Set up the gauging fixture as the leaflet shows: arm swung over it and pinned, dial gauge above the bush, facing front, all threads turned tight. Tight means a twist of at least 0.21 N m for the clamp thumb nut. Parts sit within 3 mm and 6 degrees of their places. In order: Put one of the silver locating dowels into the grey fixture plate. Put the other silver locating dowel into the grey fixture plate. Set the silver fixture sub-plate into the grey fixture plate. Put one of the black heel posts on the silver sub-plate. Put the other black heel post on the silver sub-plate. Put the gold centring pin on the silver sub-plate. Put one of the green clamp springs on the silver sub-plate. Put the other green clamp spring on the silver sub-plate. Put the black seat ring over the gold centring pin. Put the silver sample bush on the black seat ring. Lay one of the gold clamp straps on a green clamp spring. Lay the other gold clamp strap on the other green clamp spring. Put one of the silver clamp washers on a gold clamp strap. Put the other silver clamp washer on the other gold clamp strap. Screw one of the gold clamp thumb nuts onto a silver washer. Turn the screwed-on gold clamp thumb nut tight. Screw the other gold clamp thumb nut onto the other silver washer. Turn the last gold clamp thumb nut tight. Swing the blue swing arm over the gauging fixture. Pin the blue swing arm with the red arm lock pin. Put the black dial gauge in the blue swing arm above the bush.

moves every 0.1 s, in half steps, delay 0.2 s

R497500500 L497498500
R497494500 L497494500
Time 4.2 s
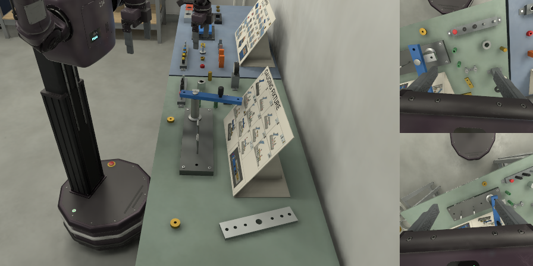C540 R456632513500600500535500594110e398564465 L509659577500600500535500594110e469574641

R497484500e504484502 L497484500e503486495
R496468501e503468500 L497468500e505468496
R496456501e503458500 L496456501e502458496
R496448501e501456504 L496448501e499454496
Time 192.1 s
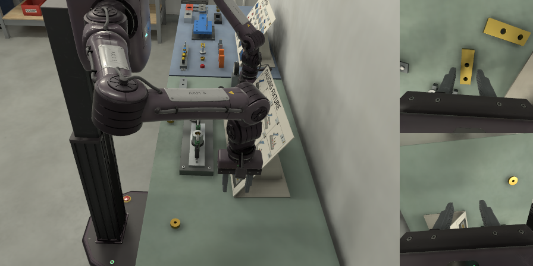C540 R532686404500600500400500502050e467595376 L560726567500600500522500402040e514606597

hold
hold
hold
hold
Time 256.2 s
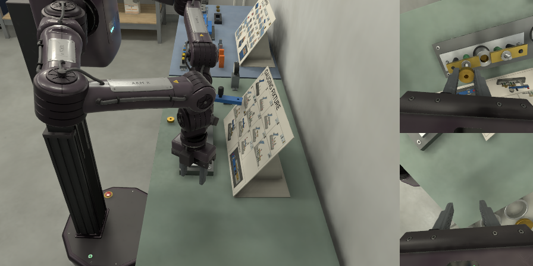C540 R502685413500600500586500448050e439595383 L506697480500600500536500593027e495606549

L497508503
L498508501500500500500
L498510501
L498498501
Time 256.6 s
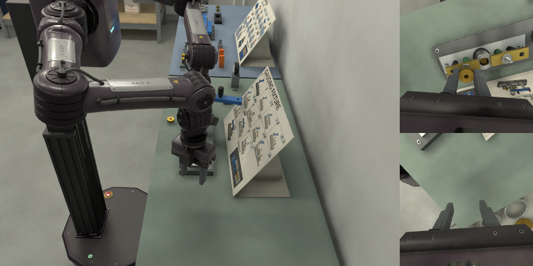C540 R502685414500600500586500448050e439595383 L506699480500600500537500593027e494607549

hold
hold
hold
hold
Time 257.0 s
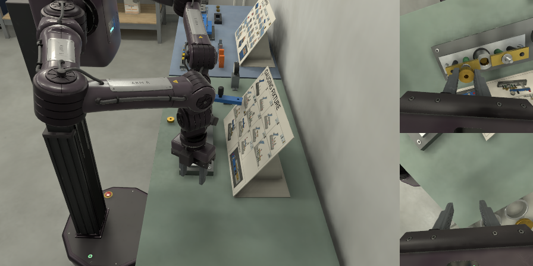C540 R502685413500600500586500448050e439596383 L506699480500600500537500593027e494607549

hold
L495490504
L497484503
L509482498499498498500
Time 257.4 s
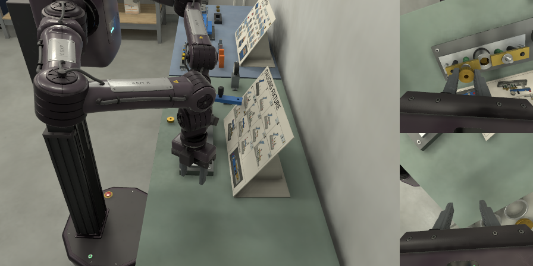C540 R502685414500600500586500448050e439595383 L506698480500600500537500593027e495606549

L516484494
L510490497
hold
hold
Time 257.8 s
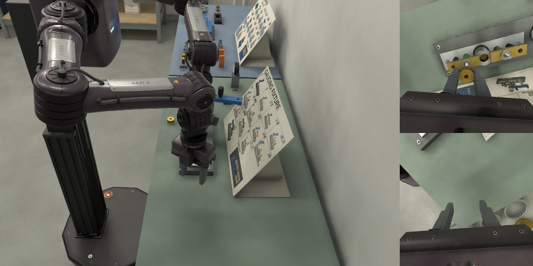C540 R502685413500600500586500448050e439595383 L508695479500600500536500593027e495605549

hold
L495500504
L491504505
L490506506
L490506506
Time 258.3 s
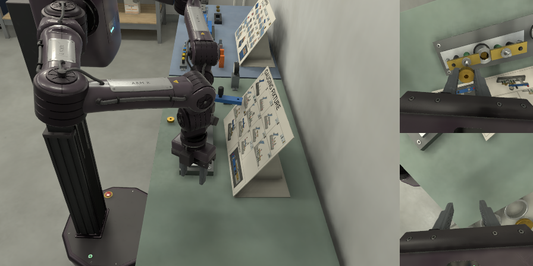C540 R502685414500600500586500448050e439595383 L508695479500600499536500593027e495605549

L490506506
L491506505
L495508504
L497508503
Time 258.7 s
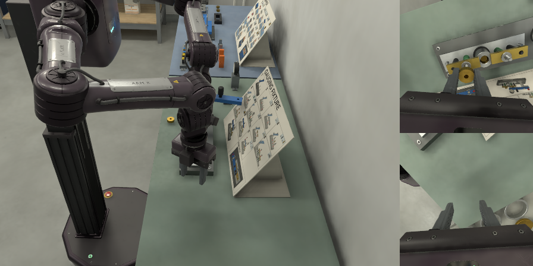C540 R502685413500600500586500448050e439595383 L506697480500600499536500593027e495606550

L497510503
L497510503
L497510503
L497508503
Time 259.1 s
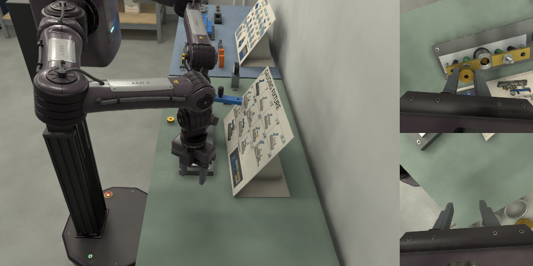C540 R502685413500600500586500448050e439595383 L506700480501600499536500593027e494608549

L497508503
hold
hold
L497498503501502502500
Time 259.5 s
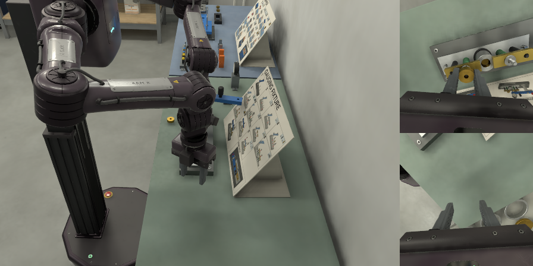C540 R502685413500600500586500448050e439596383 L506702480501600500536500593028e494609549

hold
L497498503500510500500
L497498503500552500500
L497498503500592500500e501474486
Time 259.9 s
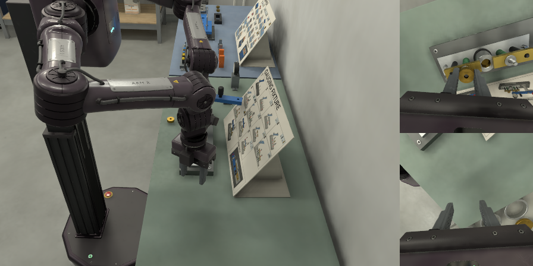C540 R502685414500600500586500448050e439595383 L506702480500600500538500593027e494608549

L497498503500608500500
L497498503500610500500e500462484
L497498503500612500500
L497498503500612500500
